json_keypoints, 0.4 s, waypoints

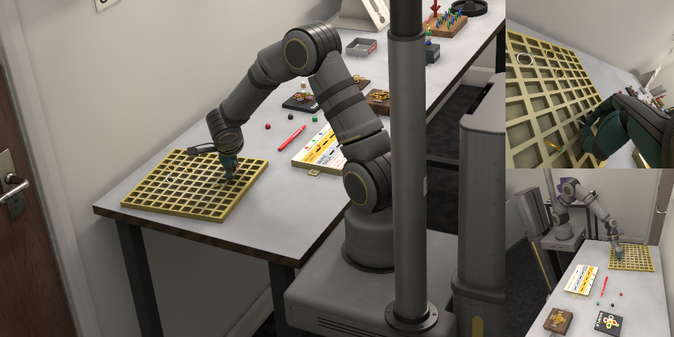R 502 -173 864, 0 0 -100, 47 -88 0, 0, tips 15 30 90, 16 43 91, 6 37 60. Base. Camera -466 1201 1844, 48 -72 -50, -86 -49 -11
{"arm": {"points": [501.6, -172.7, 983.9, 496.9, -163.8, 863.9, 506.4, -181.4, 863.9], "thumb": [14.8, 30.3, 90.4], "index": [15.9, 43.4, 91.3], "middle": [5.8, 36.8, 60.1]}, "base": [0.0, 0.0, 0.000]}

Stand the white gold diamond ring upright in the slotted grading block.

{"arm": {"points": [501.5, -173.7, 1001.8, 496.8, -164.7, 881.8, 506.4, -182.6, 881.8], "thumb": [15.3, 31.7, 89.7], "index": [15.8, 42.0, 90.5], "middle": [5.7, 36.8, 60.3]}}
